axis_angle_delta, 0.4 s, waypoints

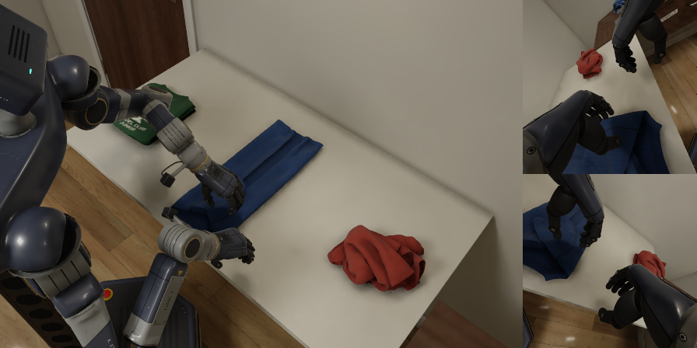R 389 -87 882, 0 0 -100, 87 50 1, 39, tips 15 20 124, 21 74 125, 4 74 125, -13 75 122, -28 77 109. L 384 69 881, 0 1 -100, -87 50 0, 40, tips 15 -20 124, 21 -74 126, 4 -74 125, -13 -74 122, -28 -77 109. Base. Camera 389 -673 1897, 9 63 -77, 99 -13 0

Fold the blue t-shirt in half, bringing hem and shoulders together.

right position: 0.0 0.1 0.0; gripper: 3.9; thumb: 0.0 0.0 0.0; index: 0.0 0.0 0.0; middle: 0.0 0.0 0.0; ring: 0.0 0.0 -0.1; little: 0.0 0.1 0.0
left position: 0.0 0.1 0.0; gripper: 4.0; thumb: 0.0 0.0 0.0; index: 0.0 0.0 0.0; middle: 0.0 0.0 0.0; ring: 0.0 0.0 0.0; little: 0.0 0.0 0.0
base: -0.4 -1.6 3.9
